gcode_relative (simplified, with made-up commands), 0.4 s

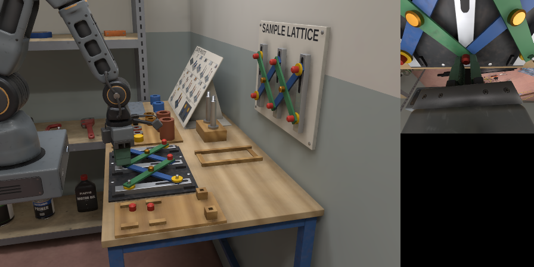R 335 -25 45, 0 0 -100, 12 -99 0, 15. Base. Camera 298 -921 440, 26 90 -34, 96 -28 0

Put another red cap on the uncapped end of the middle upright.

G91 G1 X-0.3 Y-0.1 Z0.1 A0.5 B-0.1 C0.0 S29.9
